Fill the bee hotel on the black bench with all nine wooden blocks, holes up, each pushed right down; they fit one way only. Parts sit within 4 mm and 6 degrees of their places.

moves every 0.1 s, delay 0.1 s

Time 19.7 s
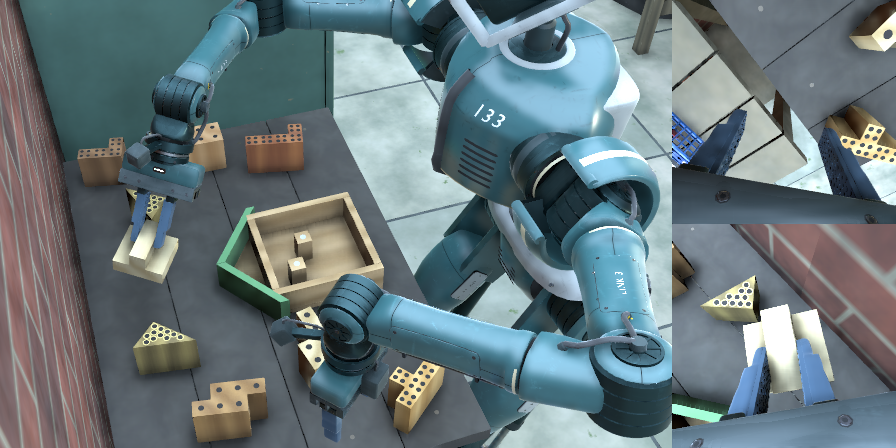C548 R431754467473582450404480518024e468716565 L504758397500600500550500587067e573692367

R503499497521483521500
R503499498522483520500
R503499498524484518500
R504499497525484517500
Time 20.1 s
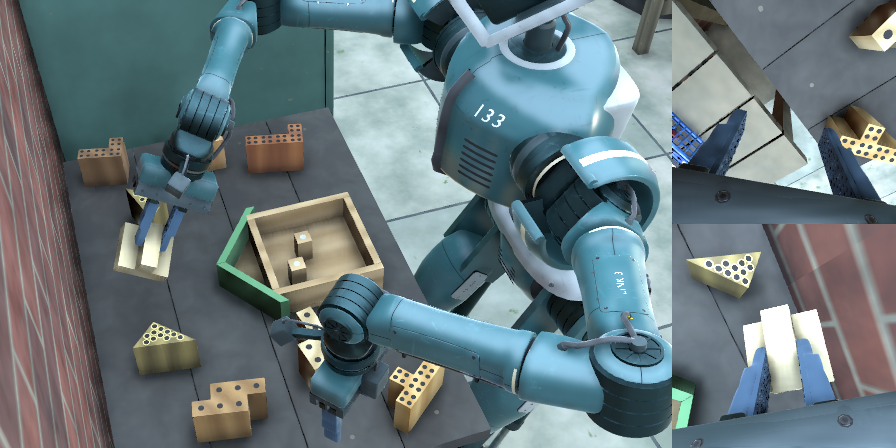C548 R432754466457584467414451484024e467710558 L504758397500600500550500587067e573692367

R503499497525484516500
R504499498526484515500e502481474
R504498498527484514500 Le500504499
R504498497528485513500
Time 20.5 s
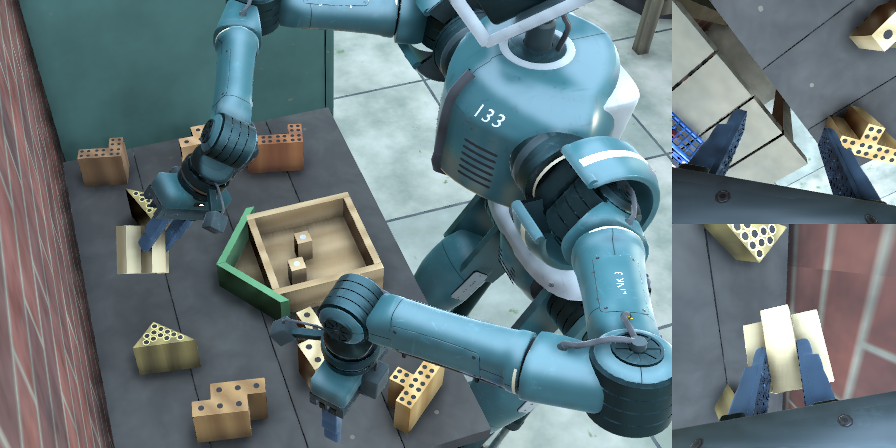C548 R434754465442581487436445446024e467702547 L504758397500600500550500587067e573692367

R503498497529486511500
R503497498529486510500
R504497498529487509500
R504498498528489509500
